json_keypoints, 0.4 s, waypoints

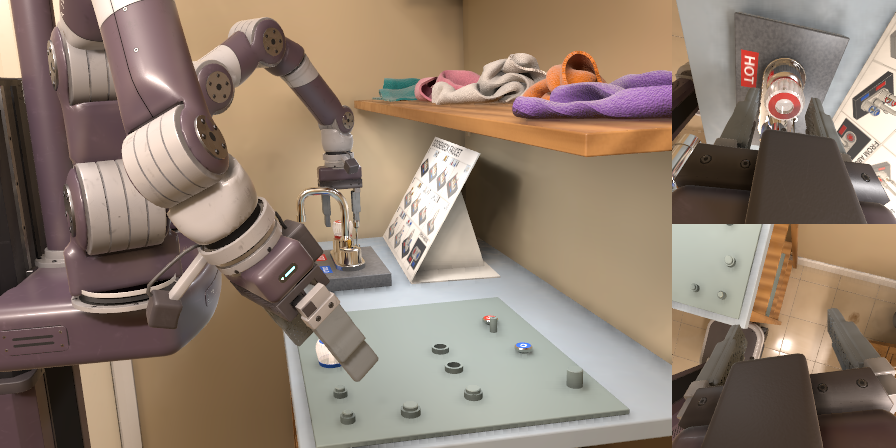R 277 -392 187, 50 23 -83, 43 -90 1, 94. L 399 500 115, 0 0 -100, 100 1 0, 55. Base. Camera 230 -969 423, 10 97 -21, 99 -12 -6
{"right": {"points": [216.2, -419.4, 286.9, 252.3, -340.3, 186.5, 301.0, -443.4, 187.5]}, "left": {"points": [398.3, 500.4, 235.1, 436.1, 500.8, 115.2, 361.2, 499.9, 115.0]}, "base": [0.0, 0.0, 0.000]}

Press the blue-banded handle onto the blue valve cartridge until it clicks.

{"right": {"points": [215.5, -420.1, 286.8, 251.6, -341.0, 186.3, 300.2, -444.1, 187.4]}, "left": {"points": [378.9, 464.8, 357.6, 436.3, 495.1, 250.0, 363.5, 486.5, 234.8]}, "base": [0.2, 0.1, 0.000]}
